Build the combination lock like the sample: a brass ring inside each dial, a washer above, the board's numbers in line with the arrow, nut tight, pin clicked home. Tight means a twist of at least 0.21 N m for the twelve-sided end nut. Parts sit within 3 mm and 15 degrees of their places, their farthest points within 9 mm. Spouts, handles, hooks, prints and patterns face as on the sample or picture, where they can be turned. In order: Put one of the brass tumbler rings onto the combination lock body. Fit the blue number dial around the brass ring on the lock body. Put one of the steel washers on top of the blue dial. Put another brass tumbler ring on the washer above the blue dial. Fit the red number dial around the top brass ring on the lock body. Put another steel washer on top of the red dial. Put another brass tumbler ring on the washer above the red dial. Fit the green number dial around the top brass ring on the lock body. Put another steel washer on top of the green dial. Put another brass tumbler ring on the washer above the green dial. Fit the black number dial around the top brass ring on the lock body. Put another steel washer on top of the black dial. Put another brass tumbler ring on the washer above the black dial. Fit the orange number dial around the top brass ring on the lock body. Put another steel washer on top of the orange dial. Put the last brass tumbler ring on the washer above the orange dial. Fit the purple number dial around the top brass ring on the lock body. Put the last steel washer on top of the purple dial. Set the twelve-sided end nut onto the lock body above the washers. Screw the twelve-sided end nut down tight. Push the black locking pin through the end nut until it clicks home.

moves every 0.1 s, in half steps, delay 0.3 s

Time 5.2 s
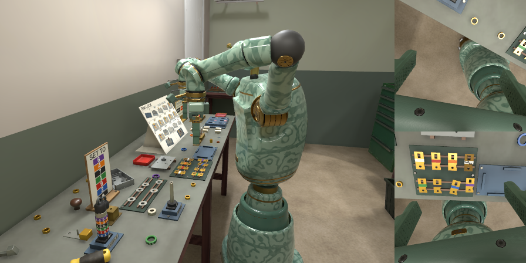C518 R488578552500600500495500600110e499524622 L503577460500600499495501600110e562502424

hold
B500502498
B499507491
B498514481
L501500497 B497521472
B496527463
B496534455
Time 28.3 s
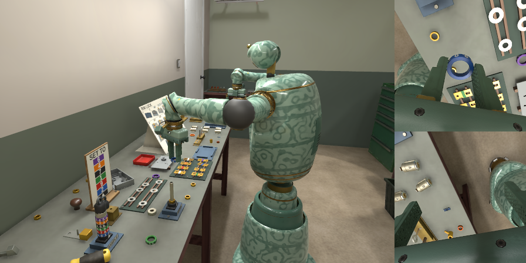C518 R568597677500600500593500463110e639551681 L482604468500600500422500563033e541542425

L501490440498478501500
L500496472
hold
hold
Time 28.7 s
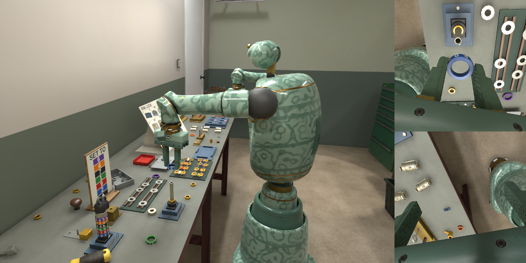C518 R568597677500600500593500463110e639550681 L482600449500600500410499543033e551538424

hold
hold
L499530503
L498564505
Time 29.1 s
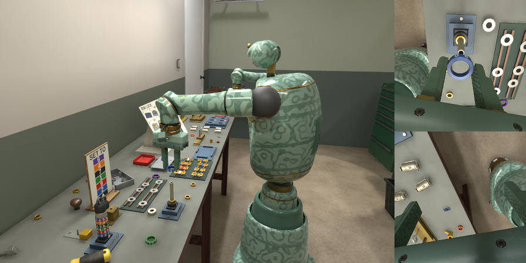C518 R568597677500600500593500463110e639550681 L482600447500600500409500541033e551538424

L499594503
L500602500e480528499
L502600499e478530500
L500586500e477528500
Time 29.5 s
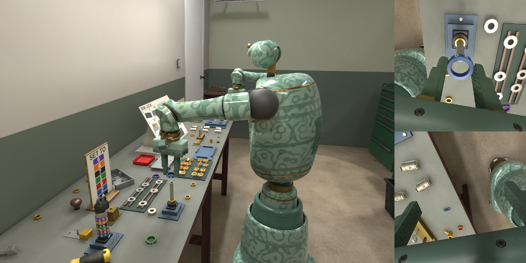C518 R568597677500600500593500463110e639550681 L482612448500600500409500541033e548540424

L502564499498500501500
L502542499
L502520499
hold
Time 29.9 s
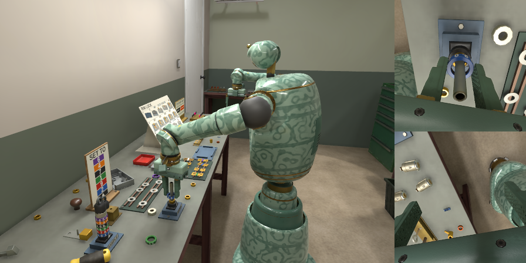C518 R568597677500600500593500463110e639550681 L482631448500600500409500541033e544545424

hold
L500500500500500500511
hold
hold
hold
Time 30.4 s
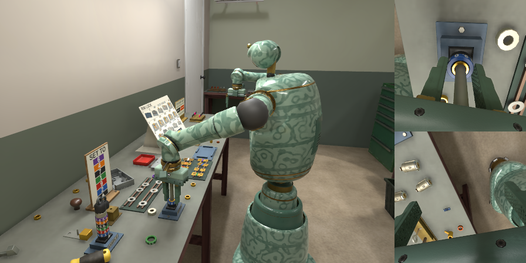C518 R568597677500600500593500463110e639550681 L482633448500600500409500541034e543546424

L500494500
L500470500500498500500
L502440499
L502414499502496499500
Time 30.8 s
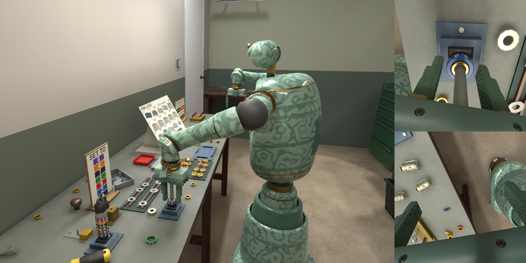C518 R568597677500600500593500463110e639550681 L482632448500600500409500541044e543546424

L500400500502494499500e525478499
L500396500500492500500e522480500
L494400502500492500500e510480503
L469432509499492498500e474498505
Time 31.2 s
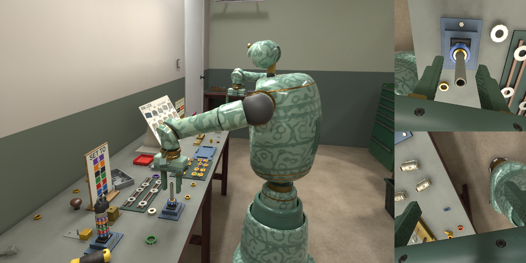C518 R568597677500600500593500463110e639550681 L482617448500600500408500538044e548541424

L440472516501492497500
L417516525502492499500
L413542524500492500500
L417556523498492501500
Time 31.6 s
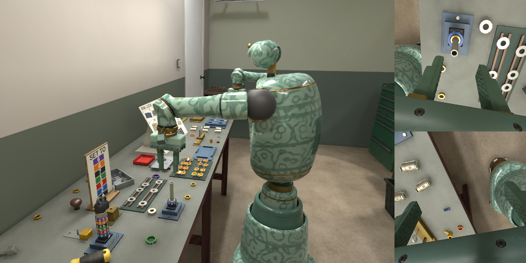C518 R569597677500600500593500463110e639550681 L476602449500600500405500533044e543541425

L422564521499492503500
L442580516501492502500
L465592509501492502500
L485586501499494503500
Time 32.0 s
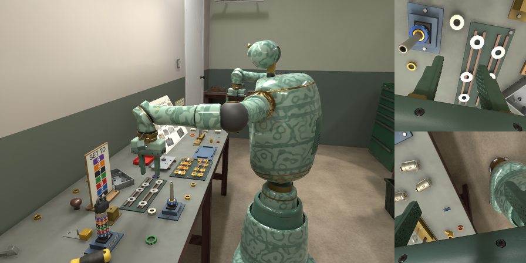C518 R568597677500600500593500463110e639550681 L457615455500600500404500526044e526552430

L496570500499496503500
L500540500
hold
hold
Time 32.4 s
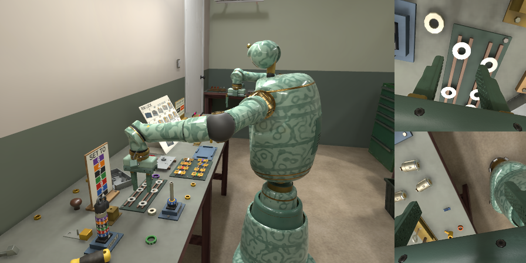C518 R568597677500600500593500463110e639550681 L454631455500600500403500522044e521559433

hold
L499522498
L497544499
L498548501
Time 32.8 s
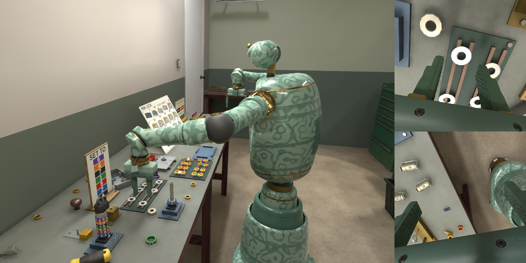C518 R568597677500600500593500463110e639550681 L454632455500600500403500523044e521559433

L500534500
L500518500500498500500
hold
hold
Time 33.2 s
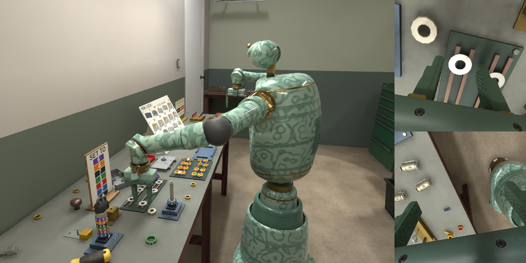C518 R568597677500600500593500463110e639550681 L453640455500600500403500523044e519562434

hold
L502498499498500501480
hold
L500500500500500500500
L500500500
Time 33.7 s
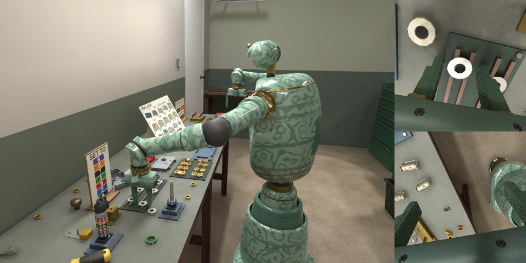C518 R568597677500600500593500463110e639550681 L453641455500600500402500522030e519562434

L500482500
L500454500
L500424500
L503404501
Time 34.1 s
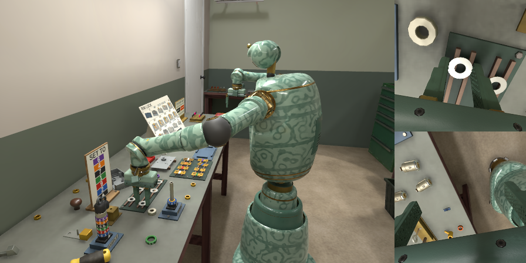C518 R568597677500600500593500463110e639550681 L453640455500600500402500522029e519562434

L506396500
L514394497
L533408492
L564432482e558452474
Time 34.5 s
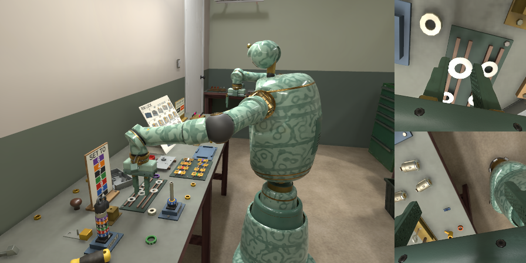C518 R568597677500600500593500463110e639550681 L454622455499600500402500522029e522557432

L588454473e582440469
L600466471e594442471
L594472473e591444480
L581482476e577460488
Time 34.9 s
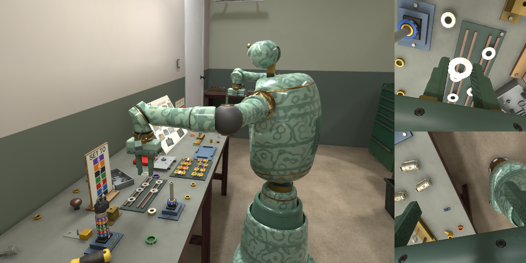C518 R568597677500600500593500463110e639551681 L465607452499600499402499522029e533547427

L554488484
L525494493
hold
hold
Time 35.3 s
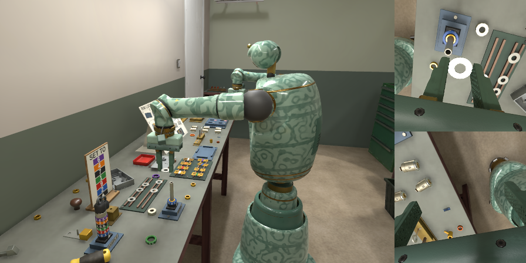C518 R568597677500600500593500463110e639550681 L480602447499600500402499522029e549538424

hold
hold
L501530502
L501562504
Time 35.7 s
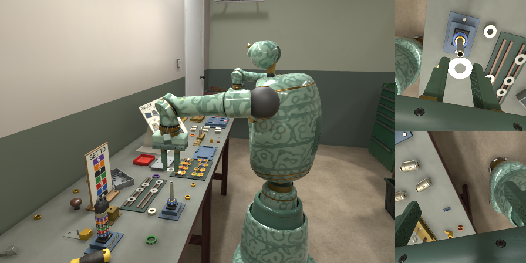C518 R568597677500600500593500463110e639550681 L482602447500600500402500522029e550538424

L501570504
L500564500
L500572500e485520499
L500584500e480526499
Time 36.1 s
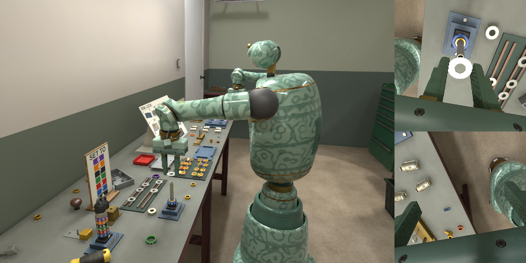C518 R568597677500600500593500463110e639550681 L482612448500600500402500522029e548540424

L499574498e483522500
L501552497e487514501
L502526499
hold
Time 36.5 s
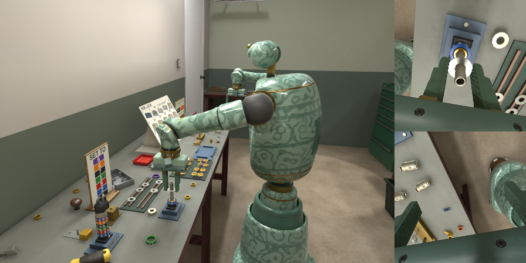C518 R568597677500600500593500463110e639551681 L482627448500600500402500522029e544544424

hold
hold
L500498500500500500510
hold
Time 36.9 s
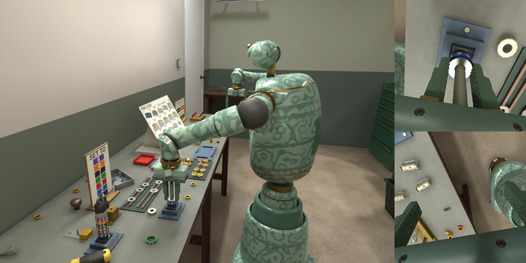C518 R568597677500600500593500463110e639551681 L482631448500600500402500522028e543545424

hold
hold
L502484499
L502456499
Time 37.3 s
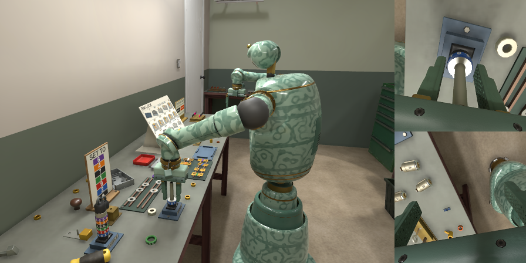C518 R568597677500600500593500463110e639551681 L482631448500600500402500522038e543545424

L501424502
L499398503
L483396511496514501500e504490500
L455416528489540504500
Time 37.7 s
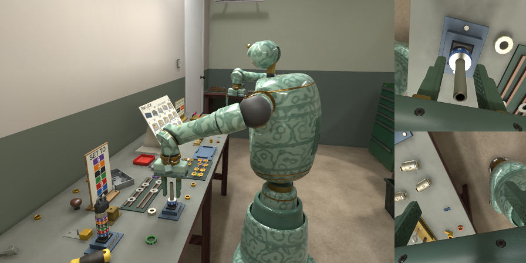C518 R568597677500600500593500463110e639551681 L482623448500600500402500522038e546543424

L426444543478562509500
L410468549464572518500
L401478555462574525500
L399482560471572526500
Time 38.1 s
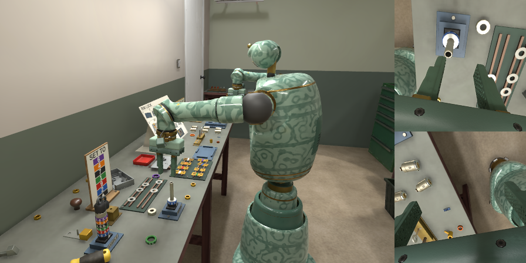C518 R569597677500600500593500463110e639550681 L474605452496600492411499545038e541543425

L409484558484566519500
L425488550493556511500
L451492536500538504500
L479496517501518502500
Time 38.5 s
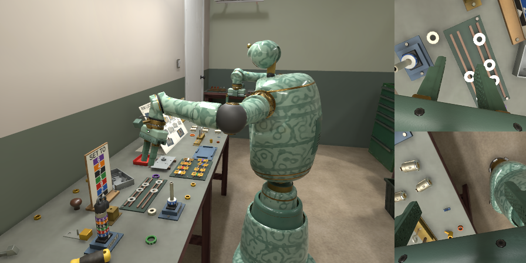C518 R568597677500600500593500463110e639550681 L452600465471594481447501585038e526552430

L495498504
hold
hold
B502501495
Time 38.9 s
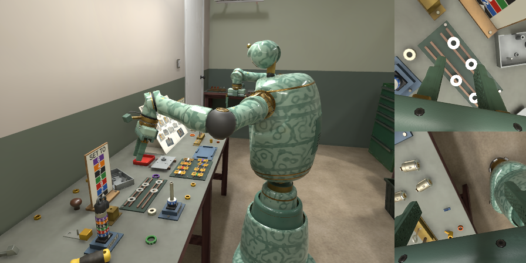C518 R568597677500600500593500463110e639550681 L447600468468594485458500591038e522555432

B507504482
B514507464
B520509449
B523511440
B523511438
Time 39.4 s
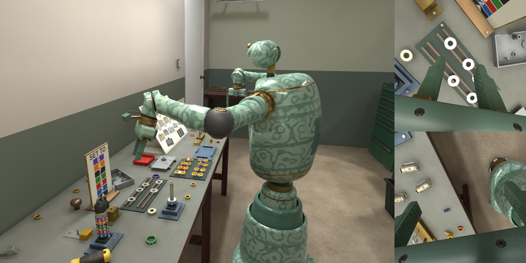C518 R572597679500600500591500458110e643550680 L441599476467593487463500593038e514555437

B521510445
B516508459
B509505477
hold
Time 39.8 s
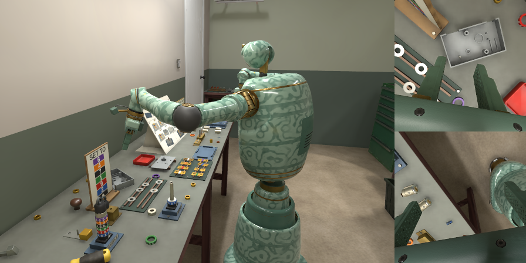C518 R584597683500600500584500445110e656550673 L423600504466594492477500597038e487555455

hold
hold
hold
L495502498
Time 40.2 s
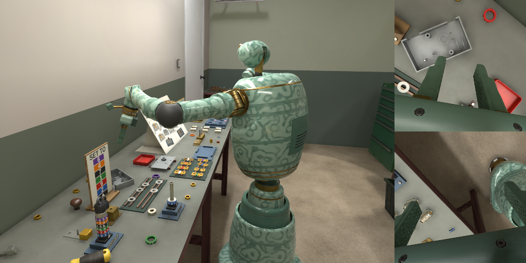C518 R589597685500600500580500440110e658550671 L418600514465594494483500599038e481555460

L472516489500502500500
L446534482500504500500
L424550473500506500500
L410556470500508500500
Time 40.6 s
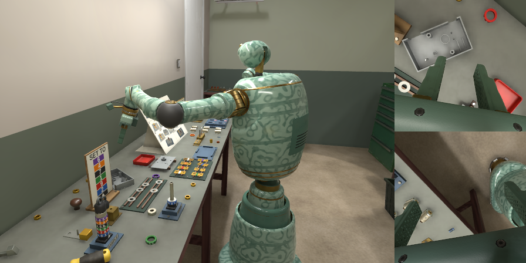C518 R589597685500600500580500440110e658550671 L417600514465594494483500599038e480556461

L404558468501510502500
L404560468501510502500
L409564468501508502500
L417570472501508502500
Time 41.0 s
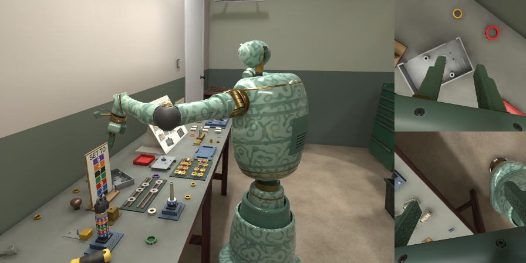C518 R589597685500600500580500440110e658550671 L398612508466594496489500599038e475562467

L444572481499506503500
L470568490499506503500
L490544495
hold
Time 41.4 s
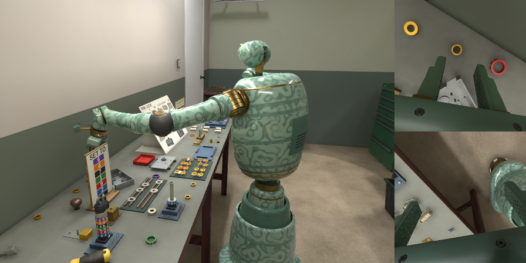C518 R588597685500600500580500440110e658550671 L383624503466594498494500600038e469571479

hold
hold
L503522501
L506544504499500503500
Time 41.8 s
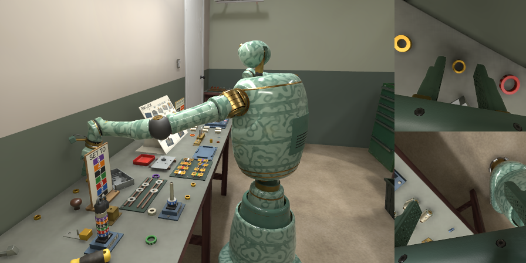C518 R588597685500600500580500440110e658550671 L381632502465594499496500600038e469573481

L503548503
L503536501
L502520499
hold
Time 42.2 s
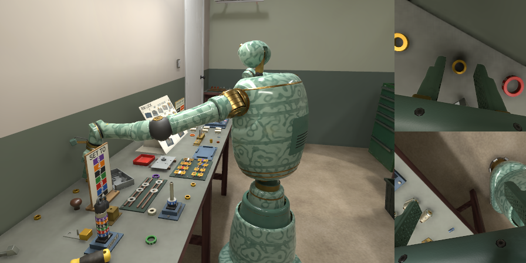C518 R588597685500600500580500440110e658550671 L381639503464593498496500600038e469576481

L500498500
hold
L500498500500500500462
hold
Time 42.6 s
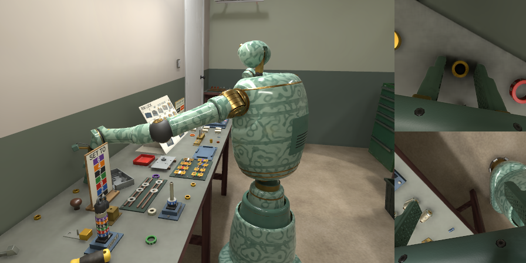C518 R589597685500600500580500440110e658550671 L381641503464593498496500600038e469577482

hold
hold
L500494500
L500464500
L500430500
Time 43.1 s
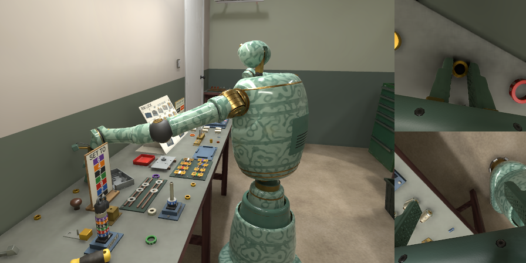C518 R588597685500600500580500440110e658550671 L381641503464593498496500600020e469577482

L502402499
L503390501
L500384500
L504384500
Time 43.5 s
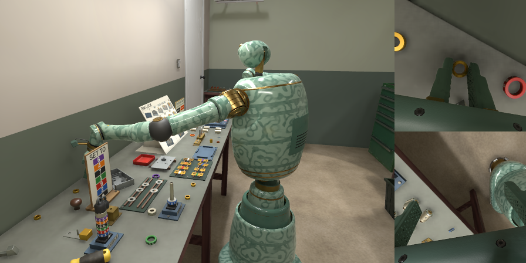C518 R589597685500600500580500440110e658550671 L381629503464593498496500600020e469572479

L523394509502504499500
L547412516502508499500
L576446525500510500500
L598478533500512500500
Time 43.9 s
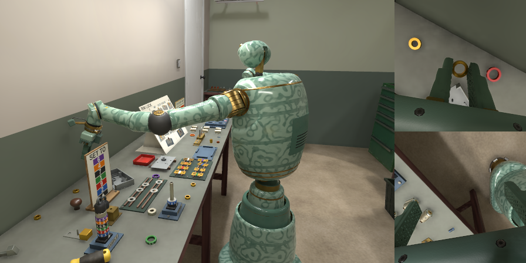C518 R588597685500600500580500440110e658550671 L382608503464593498496500600020e469566477

L612498537499516498500
L617502537500516496500
L617504533500516496500
L612504520501516497500e553456452
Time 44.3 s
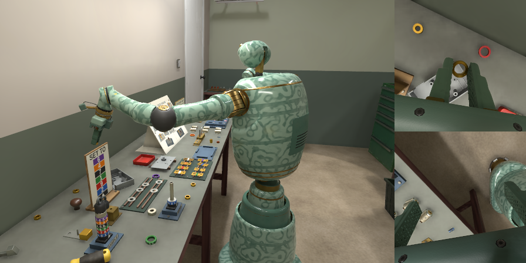C518 R588597685500600500580500440110e658550671 L398599508463593501504501600020e478558464

L594504477501516497500e569452446
L570502431501516497500e589446441
L550502400501516497500e597448446
L539502389502514499500e600462454
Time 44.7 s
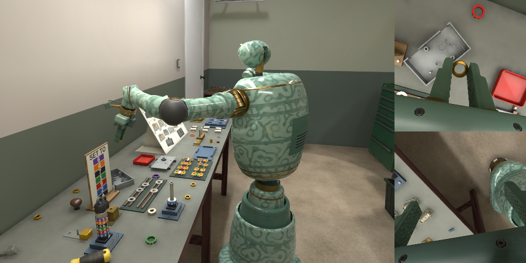C518 R589597685500600500580500440110e658550671 L421599513463593505515501599020e489549453

L534502387502514499500e595478462
L531500390500514500500e587490469
L527498402500512500500e571498478
L524500422500510500500
